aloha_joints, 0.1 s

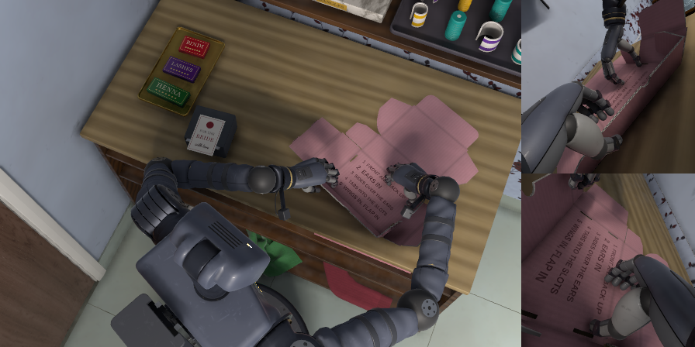R joints 67 19 -69 56 96 -66 -59, 626 -55 17, 1 0 -100, 9 100 1, 63, tips 15 7 124, 21 84 125, 4 86 125, -12 86 122, -27 88 109. L joints 17 37 -39 132 12 -63 34, 471 88 59, 34 -16 -93, -84 40 -38, 31, tips 15 -24 125, 21 -70 125, 4 -70 125, -12 -71 122, -28 -73 109. Torso joints 621. Base. Camera -53 -334 1749, 23 31 -92, 74 -67 -4
[0.297, 0.642, -0.684, 2.298, 0.215, -1.108, 0.588, 0.33, 0.015, -0.024, 0.125, 0.021, -0.070, 0.125, 0.004, -0.070, 0.125, -0.012, -0.071, 0.122, -0.028, -0.073, 0.109, 1.174, 0.336, -1.203, 0.983, 1.676, -1.160, -1.023, 0.66, 0.015, 0.007, 0.124, 0.021, 0.084, 0.125, 0.004, 0.086, 0.125, -0.012, 0.086, 0.122, -0.027, 0.088, 0.109, 0.621, 0.000, 0.000, 0.000]

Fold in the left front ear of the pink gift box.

[0.342, 0.627, -0.681, 2.256, 0.250, -1.111, 0.573, 0.32, 0.015, -0.024, 0.125, 0.021, -0.069, 0.126, 0.004, -0.070, 0.125, -0.012, -0.071, 0.122, -0.028, -0.072, 0.109, 1.147, 0.311, -1.206, 0.922, 1.679, -1.147, -1.070, 0.63, 0.014, 0.014, 0.124, 0.021, 0.090, 0.125, 0.004, 0.088, 0.126, -0.012, 0.086, 0.122, -0.027, 0.088, 0.109, 0.620, 0.000, 0.000, 0.000]
